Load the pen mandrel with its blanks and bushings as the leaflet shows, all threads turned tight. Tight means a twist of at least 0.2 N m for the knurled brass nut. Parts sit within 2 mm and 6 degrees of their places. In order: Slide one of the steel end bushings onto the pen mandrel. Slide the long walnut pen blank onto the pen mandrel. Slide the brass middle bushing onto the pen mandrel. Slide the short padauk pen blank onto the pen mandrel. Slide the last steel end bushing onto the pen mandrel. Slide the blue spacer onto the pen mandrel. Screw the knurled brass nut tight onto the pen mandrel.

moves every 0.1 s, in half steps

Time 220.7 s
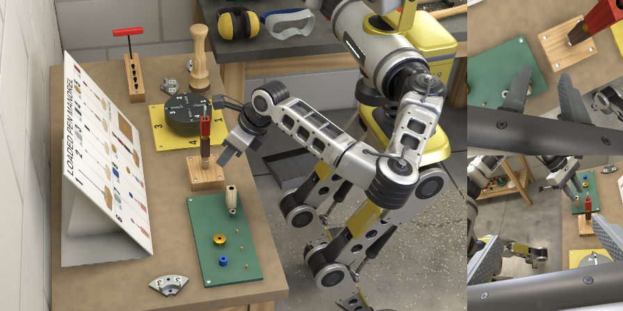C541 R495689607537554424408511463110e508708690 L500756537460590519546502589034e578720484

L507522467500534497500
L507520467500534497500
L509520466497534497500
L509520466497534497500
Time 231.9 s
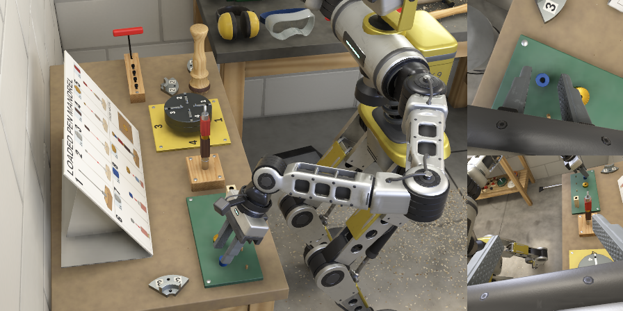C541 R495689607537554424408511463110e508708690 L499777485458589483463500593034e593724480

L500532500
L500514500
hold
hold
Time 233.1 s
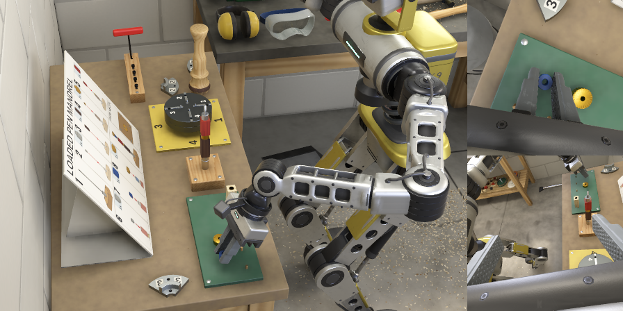C541 R495689607537554424408511463110e508708690 L499776485458589483463500593016e593723480

L499420507
L497414526500502500500
L491416549500504500500
L487428569500506500500
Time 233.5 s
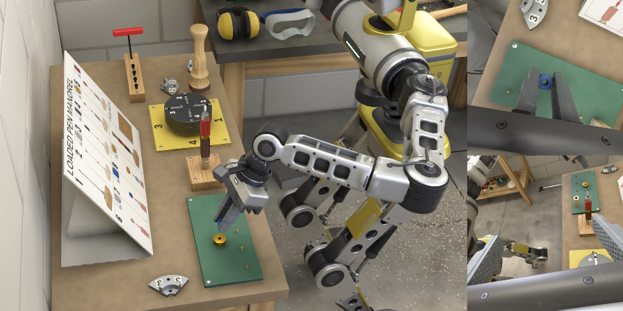C541 R495689607537554424408511463110e508708690 L498757493458589484465500594016e591718480

L486440584500506500500
L486446589500506500500e455468517
L486446589500508500500
L486446589500508500500
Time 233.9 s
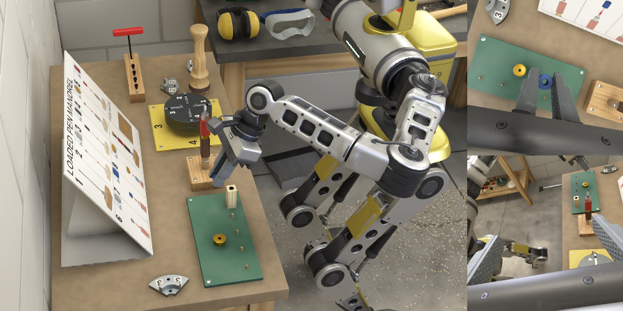C541 R495689607537554424408511463110e508708690 L495745512457589486470500595016e581712484

L486448589501508498500
L485446588500508500500
L485446588500508500500
L486448589502506501500
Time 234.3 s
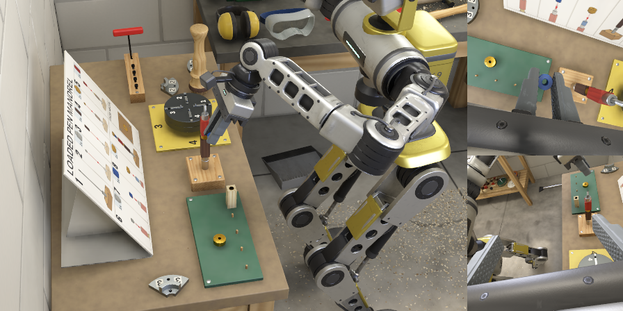C541 R495689607537554424408511463110e508708690 L491733532456589489476500597016e569705491

L486454589502506501500e453460547
L486470584500506500500
L487484575500506500500
L490496559
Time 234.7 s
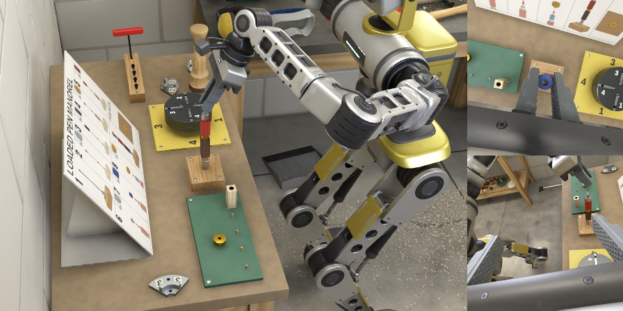C541 R495689607537554424408511463110e508708690 L489727550456589491480500598016e559698501

L494502542500502500500
L497502523
hold
hold
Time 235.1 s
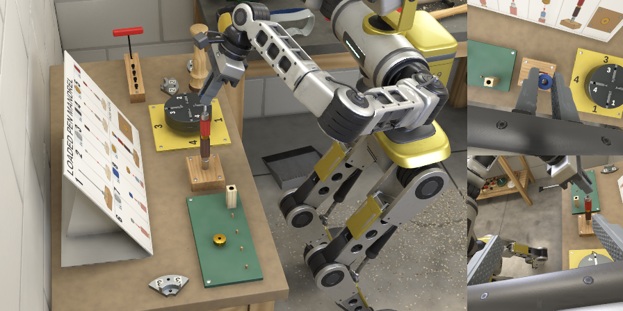C541 R495689607537554424408511463110e508708690 L488727554456589491480500598016e556697505

hold
hold
L498508499
L498514499
L498516499
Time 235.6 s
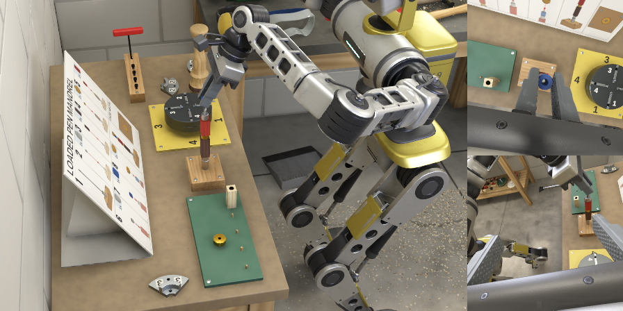C541 R495689607537554424408511463110e508708690 L488729554456589491480500598016e556698505

L500516500
L500522500
L500526500
L500522500
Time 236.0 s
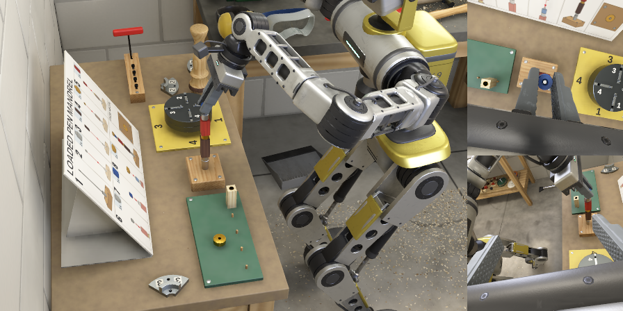C541 R495689607537554424408511463110e508708690 L488733554456589491480500598016e556700504

L501514498
L501508498
hold
L500502500
hold
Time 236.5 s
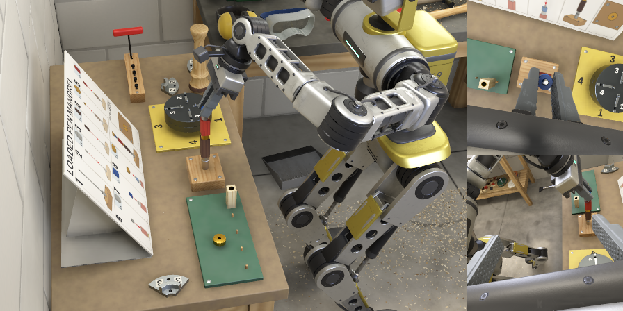C541 R495689607537554424408511463110e508708690 L488735554456589491480500598016e556701503

L500502500500500500516
hold
hold
hold
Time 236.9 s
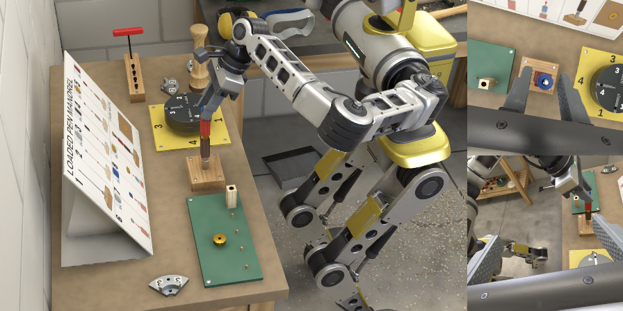C541 R495689607537554424408511463110e508708690 L488736554456589491480500598032e556701503

L503498500
L517496504
L536498504501500498504
L548508482504492495500
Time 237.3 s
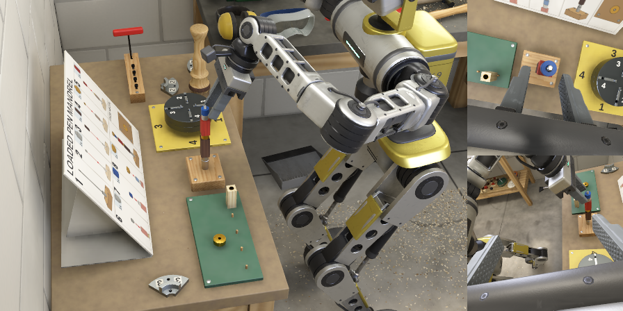C541 R495689607537554424408511463110e508708690 L492735554456589491480500598036e558701502

L548522457506482489500
L529538436508476484500
L509548422510472482503
L500550415511470483500
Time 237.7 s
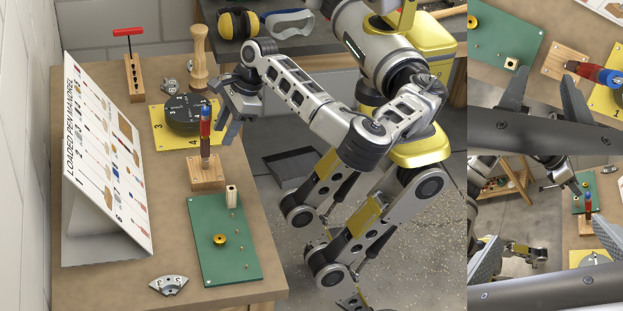C541 R495689607537554424408511463110e508708690 L498743541467594490463497593039e564706494

L499550413511470483500
L499548416510472482500
L499548416510472482500e517518486
L499550416510470482500e515514489
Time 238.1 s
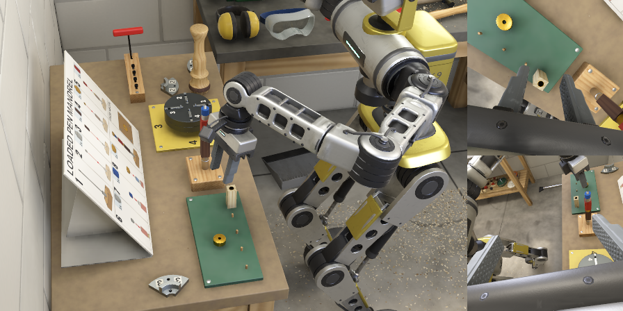C541 R495689607537554424408511463110e508708690 L498754522482598493443496582039e569711490

L499548416510470482503
L499548419511472483500
L500544425510474485500
L500534440506480489500
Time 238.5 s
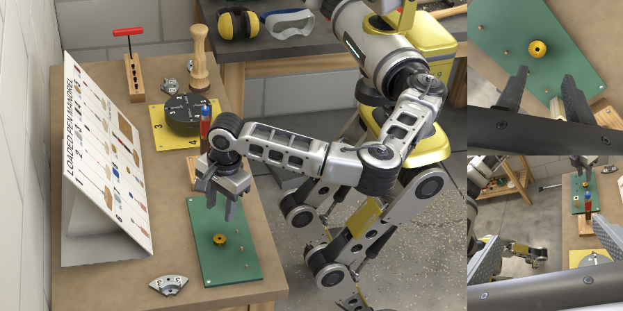C541 R495689607537554424408511463110e508708690 L498764504496600499426498567042e571716488

L499522460504486493500
L500510482501492496500
hold
L500500500
hold
L500502500
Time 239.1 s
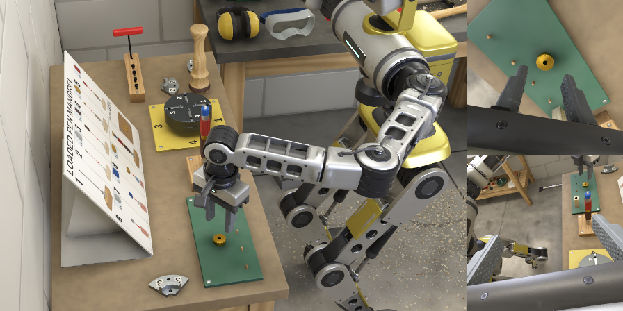C541 R495689607537554424408511463110e508708690 L498767499500600500422500562042e570717489

L500516500
L502536501
L500550503
L499554502
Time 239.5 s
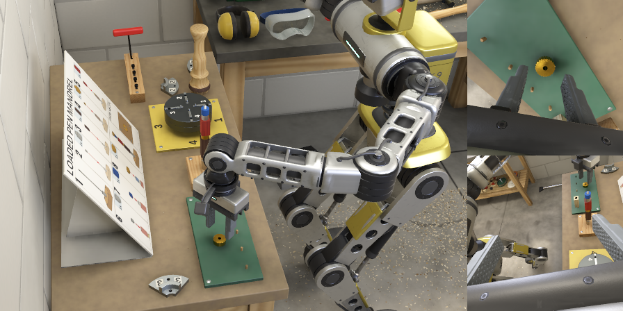C541 R495689607537554424408511463110e508708690 L499774499500600500422500562042e570720488

L500544500
L500530500
L500514500
hold
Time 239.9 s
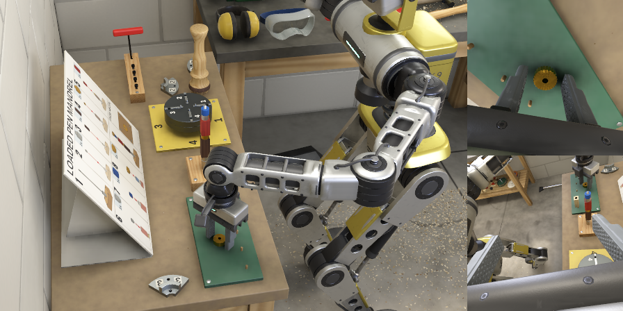C541 R495689607537554424408511463110e508708690 L499781499500600500422500562042e570723488

hold
L500498500500500500460
L500498500500500500460
L500500500500500500466
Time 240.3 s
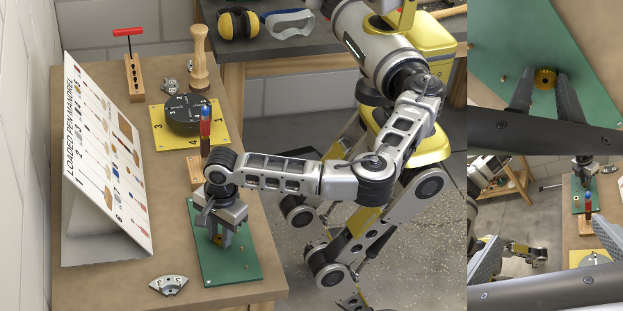C541 R495689607537554424408511463110e508708690 L499781499500600500422500562026e570723488

hold
L500496500
L500484500
L500466500500498500500
L500446500500486500500
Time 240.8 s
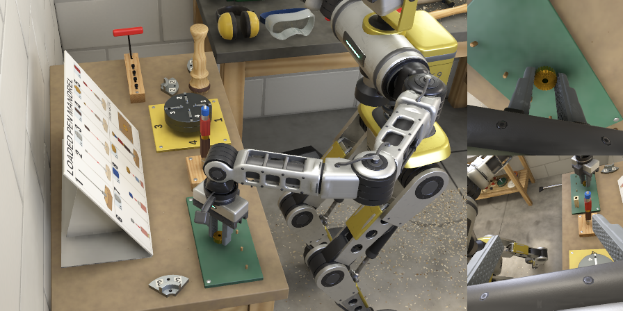C541 R495689607537554424408511463110e508708690 L499778499500600500421500562026e570721488

L499432502500472500500
L498430509500466500500
L496432520500464500500
L496438533500464500500
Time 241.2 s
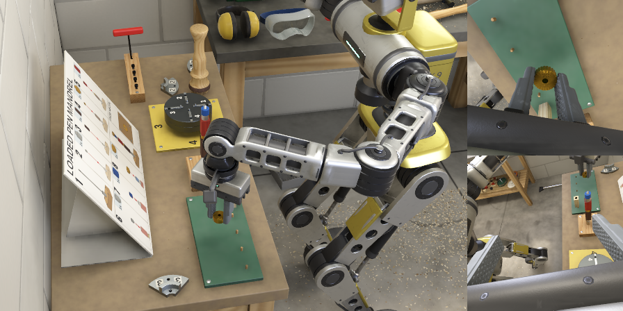C541 R495689607537554424408511463110e508708690 L498763501499600500409500541026e569716489

L493442546500466500500
L491446555501466498500
L490450559501464498500
L489452561500464500500e473466527
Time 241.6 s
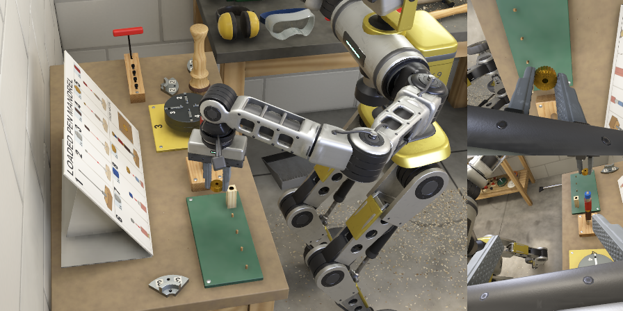C541 R495689607537554424408511463110e508708690 L496750513500600500401500515026e564710493

L490450562500466500500
L490448562500466500500
L490450562500464500500
L489450561500464500500
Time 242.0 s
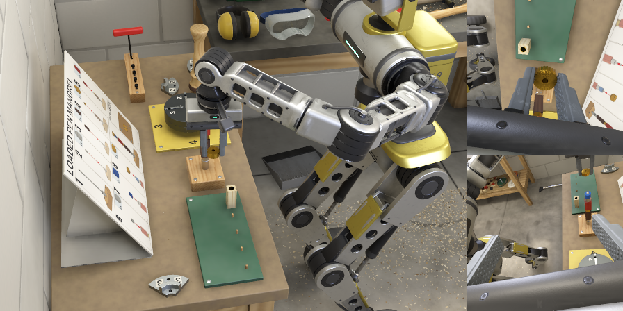C541 R495689607537554424408511463110e508708690 L494741525500600500400500492026e558703500

L489452561500466500500e480456540
L489454564500466500500e483448546
L489458566502466501500e483450549
L490470569502468501500e482464547
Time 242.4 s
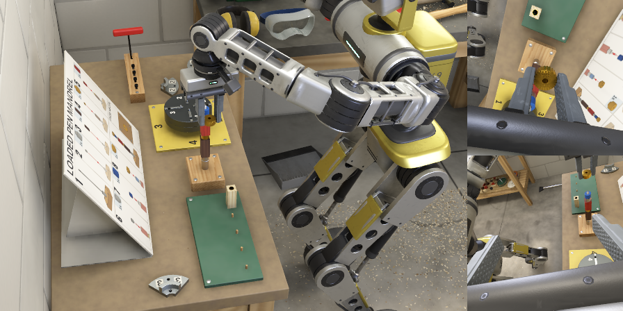C541 R495689607537554424408511463110e508708690 L492730539500600500406500466026e554693510

L488484568500470500500e482472547
L490496556500478500500e487476541
L493500541500486500500e492484529
L496500520
